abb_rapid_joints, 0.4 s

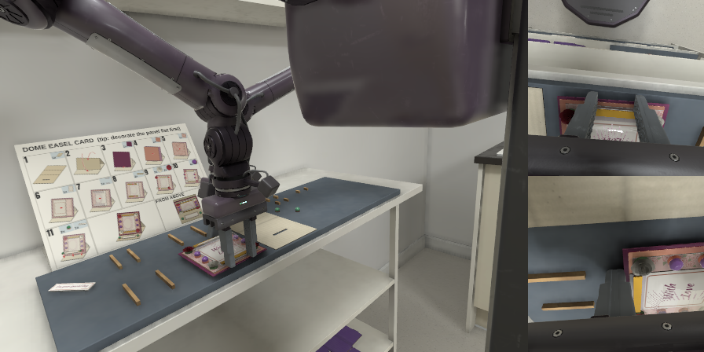R joints 81 15 -109 84 -50 0 67, 464 58 933, 0 34 -94, -100 -3 -1, 0. L joints 96 22 -127 120 -57 -11 4, 323 85 942, 0 0 -100, -2 100 0, 40. Torso joints 863. Base. Camera -128 386 1221, 75 -62 -24, -65 -75 -8
T_ROB_R: MoveAbsJ [80.8,14.7,-108.8,84.1,-49.5,0.4,67.0], vmax, fine, tool0;
T_ROB_R: g_MoveTo 0.0;
T_ROB_L: MoveAbsJ [96.5,21.5,-127.0,119.9,-56.6,-11.3,4.4], vmax, fine, tool0;
T_ROB_L: g_MoveTo 40.0;
Set_torso [863.3];
Set_base [0.0,0.0,0.0];

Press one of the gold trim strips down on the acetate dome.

T_ROB_R: g_MoveTo 0.2;
T_ROB_L: MoveAbsJ [96.7,21.6,-126.9,119.3,-56.7,-10.8,3.8], vmax, fine, tool0;
Set_base [0.0,-0.1,0.0];
